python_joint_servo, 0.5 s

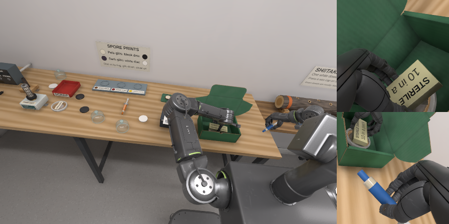R joints 96 73 -88 113 98 -59 -5, 488 -253 152, 0 0 -100, 71 71 0, 13, tips 14 25 105, 18 51 105, 3 49 105, -11 46 102, -23 47 92. L joints 103 21 -114 104 57 -59 85, 535 -1 57, 0 0 -100, -98 22 0, 42, tips 13 -1 105, 18 -55 105, 3 -57 105, -10 -54 102, -23 -52 92. Torso joints 664. Base. Camera -116 341 784, 71 -2 -71, 6 -99 9
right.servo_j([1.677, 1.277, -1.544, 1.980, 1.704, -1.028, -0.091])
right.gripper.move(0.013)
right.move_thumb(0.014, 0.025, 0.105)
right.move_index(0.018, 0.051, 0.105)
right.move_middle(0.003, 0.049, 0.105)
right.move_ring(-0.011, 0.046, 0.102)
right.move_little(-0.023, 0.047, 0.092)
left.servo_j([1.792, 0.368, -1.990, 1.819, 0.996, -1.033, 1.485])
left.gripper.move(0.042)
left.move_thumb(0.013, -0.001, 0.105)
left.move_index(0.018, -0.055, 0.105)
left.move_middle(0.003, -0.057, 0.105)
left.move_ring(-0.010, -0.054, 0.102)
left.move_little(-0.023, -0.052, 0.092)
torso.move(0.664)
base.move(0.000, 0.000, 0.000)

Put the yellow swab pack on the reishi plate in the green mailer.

right.servo_j([1.676, 1.277, -1.544, 1.980, 1.704, -1.028, -0.092])
right.gripper.move(0.000)
right.move_thumb(0.013, 0.035, 0.102)
right.move_index(0.018, 0.047, 0.104)
right.move_middle(0.004, 0.046, 0.103)
right.move_ring(-0.010, 0.044, 0.101)
right.move_little(-0.023, 0.046, 0.091)
left.servo_j([1.749, 0.361, -2.003, 1.809, 0.941, -1.023, 1.512])
left.gripper.move(0.027)
left.move_thumb(0.013, -0.010, 0.105)
left.move_index(0.018, -0.048, 0.104)
left.move_middle(0.003, -0.057, 0.104)
left.move_ring(-0.010, -0.052, 0.101)
